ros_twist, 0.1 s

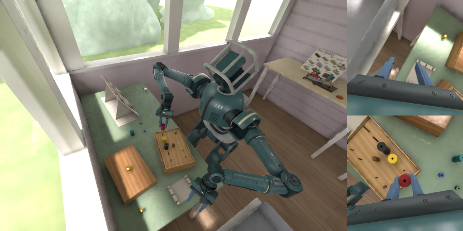R 368 -137 142, 26 28 -93, 73 -68 0, 28. L 468 370 159, 37 11 -92, 30 -95 1, 56. Base. Camera 723 483 949, -41 -58 -70, -86 51 8

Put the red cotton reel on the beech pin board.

right_twist: {linear: {x: 0.020, y: 0.035, z: -0.010}, angular: {x: 0.00, y: 0.00, z: 0.00}}
right_gripper: {position: 0.001}
left_twist: {linear: {x: 0.000, y: 0.000, z: 0.000}, angular: {x: 0.00, y: 0.00, z: 0.00}}
left_gripper: {position: 0.056}
cmd_vel: {linear: {x: 0.000, y: 0.000}, angular: {z: 0.00}}
